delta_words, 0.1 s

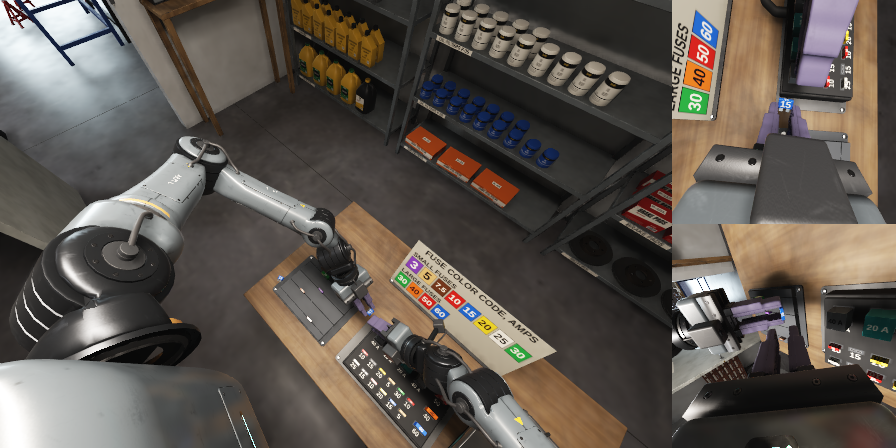R 104 750 116, -49 71 51, 49 71 -51, 17. L 84 786 169, 43 78 -45, -76 5 -65, 18. Base. Camera 892, 0 88 48, 100 0 0

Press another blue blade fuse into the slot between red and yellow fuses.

R right 0 L left 8 up 7 near 18 tipnear 5 ccw 3 tipright 2 close 9 B500500500
